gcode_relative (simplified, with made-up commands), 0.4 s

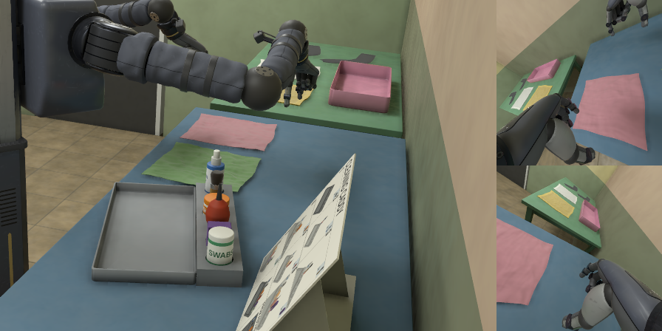R 634 -247 165, 0 0 -100, 93 38 0, 54, tips 15 0 125, 16 93 125, 6 44 75, -10 40 66, -22 39 60. L 512 55 161, 0 -1 -100, -97 23 0, 48, tips 15 -3 124, 15 -90 126, 7 -44 74, -10 -40 66, -22 -39 60. Base. Camera -674 -1472 669, 64 67 -37, 75 -66 9

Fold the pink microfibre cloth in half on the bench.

T1 G91 G1 X15.4 Y50.0 Z-28.6 A0.7 B0.4 C5.6 S48.1
T1 M100 (thumb) 0.1 2.8 -0.2
T1 M100 (index) 0.1 -2.8 0.3
T1 M100 (middle) 0.0 0.0 -0.9
T1 M100 (ring) 0.0 0.0 1.5
T1 M100 (little) 0.8 0.0 -0.1
T2 G91 G1 X8.6 Y0.9 Z-14.5 A-1.1 B0.2 C15.0 S48.0
